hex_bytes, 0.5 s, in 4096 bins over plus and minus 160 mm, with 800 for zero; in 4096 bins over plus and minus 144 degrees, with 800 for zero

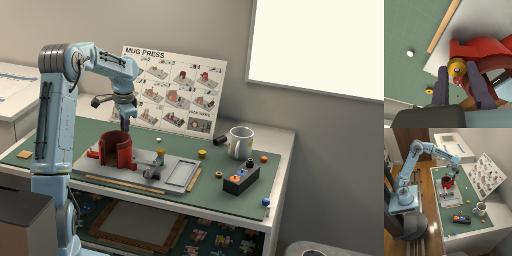R -191 782 1510, 0 100 0, 46 0 -89, 25. Base. Camera 1762, 2 46 89, 100 -5 0

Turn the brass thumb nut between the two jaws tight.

7A47ED8007FF7FF6AB81D800800800
